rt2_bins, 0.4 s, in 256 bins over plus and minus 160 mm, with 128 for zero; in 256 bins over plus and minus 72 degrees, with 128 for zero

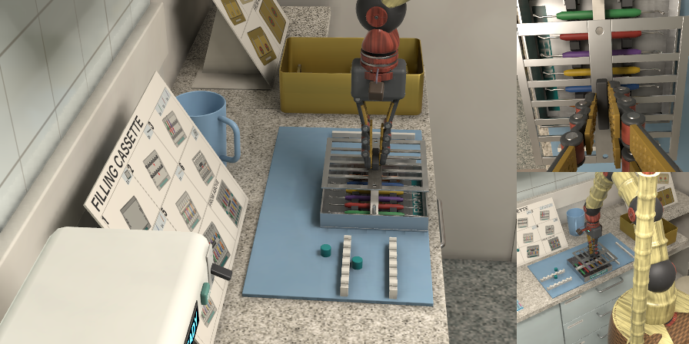R 578 -254 92, 0 0 -100, 97 -26 0, 12. Camera 934 1060 884, -9 -85 -52, -99 13 -4

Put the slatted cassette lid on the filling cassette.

0 134 153 122 128 128 128 243
